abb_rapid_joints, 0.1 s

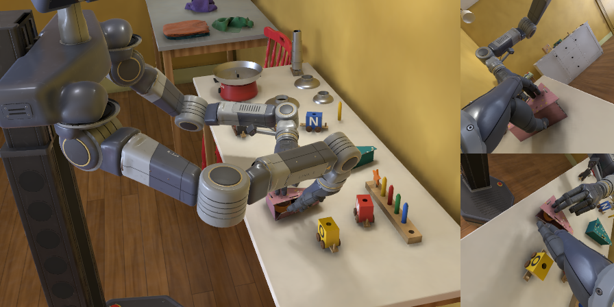R joints 27 80 -90 56 102 -82 -84, 557 -153 53, 10 -26 -96, -34 90 -28, 28, tips 56 104 75, 26 144 97, 5 150 106, -17 145 97, -40 123 85. L joints 31 45 -59 63 107 -80 -86, 487 21 49, -8 -54 -84, 11 83 -55, 55, tips 15 -12 125, 24 -82 125, 6 -81 125, -10 -40 66, -21 -39 59. Torso joints 504. Base. Camera 354 -1183 876, 0 86 -50, 100 -4 -6
T_ROB_R: MoveAbsJ [26.6,79.7,-89.6,55.6,102.0,-81.6,-83.8], vmax, fine, tool0;
T_ROB_R: g_MoveTo 28.1;
T_ROB_R: Set_thumb [55.8,103.7,74.7];
T_ROB_R: Set_index [26.4,143.6,97.0];
T_ROB_R: Set_middle [4.6,150.0,106.4];
T_ROB_R: Set_ring [-17.3,145.2,97.2];
T_ROB_R: Set_little [-39.8,122.5,85.2];
T_ROB_L: MoveAbsJ [31.3,45.1,-58.9,62.8,107.3,-80.2,-86.4], vmax, fine, tool0;
T_ROB_L: g_MoveTo 54.7;
T_ROB_L: Set_thumb [14.7,-11.8,124.5];
T_ROB_L: Set_index [23.5,-81.7,125.3];
T_ROB_L: Set_middle [5.8,-81.2,125.5];
T_ROB_L: Set_ring [-9.7,-40.3,66.2];
T_ROB_L: Set_little [-21.1,-38.8,59.3];
Set_torso [503.8];
Set_base [0.0,0.0,0.0];

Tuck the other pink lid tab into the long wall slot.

T_ROB_R: MoveAbsJ [26.4,77.9,-88.7,53.8,102.8,-81.5,-86.0], vmax, fine, tool0;
T_ROB_R: g_MoveTo 28.5;
T_ROB_R: Set_thumb [55.6,103.5,75.2];
T_ROB_R: Set_index [26.5,142.9,97.0];
T_ROB_R: Set_middle [4.5,153.2,101.9];
T_ROB_R: Set_ring [-17.3,145.2,97.3];
T_ROB_L: g_MoveTo 55.2;
T_ROB_L: Set_thumb [14.7,-11.7,124.5];
T_ROB_L: Set_index [23.5,-81.0,125.3];
T_ROB_L: Set_middle [5.8,-81.0,125.4];
T_ROB_L: Set_ring [-9.8,-40.3,66.2];
T_ROB_L: Set_little [-20.9,-38.8,59.4];
